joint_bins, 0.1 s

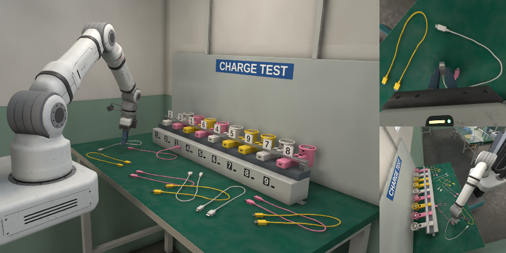R joints -31 55 80 13 47 -110, 579 360 49, -11 13 -99, 74 67 1, 15. Torso joints 533. Base. Camera -268 -822 472, 72 66 -23, 68 -73 2

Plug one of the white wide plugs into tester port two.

130 127 130 129 124 148 0 128 128 128 128
